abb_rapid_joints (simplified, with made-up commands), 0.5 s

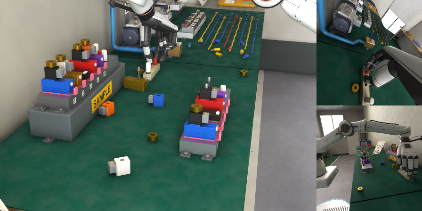R joints 8 56 46 -70 107 74, 752 -234 46, 1 0 -100, -36 -93 0, 28, tips 21 42 177, 33 91 178, 9 91 178, -14 57 94, -30 55 85. Torso joints 396. Base. Camera 350 1157 517, 24 -88 -41, -96 -27 2
MoveAbsJ [8.1,55.8,45.7,-69.8,106.9,73.5], v10, fine, tool0;
g_MoveTo 28.4;
Set_thumb [21.4,41.6,176.5];
Set_index [33.4,91.2,177.5];
Set_middle [8.9,91.3,177.6];
Set_ring [-13.9,57.2,93.7];
Set_little [-30.4,55.5,84.8];
Set_torso [395.9];
Set_base [0.0,0.0,0.0];

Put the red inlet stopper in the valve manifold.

g_MoveTo 16.1;
Set_thumb [21.5,49.7,176.6];
Set_index [33.4,86.6,177.6];
Set_middle [8.9,84.8,177.6];
Set_ring [-14.3,57.5,93.9];
Set_little [-29.9,55.2,85.2];
Set_base [0.2,0.0,0.0];
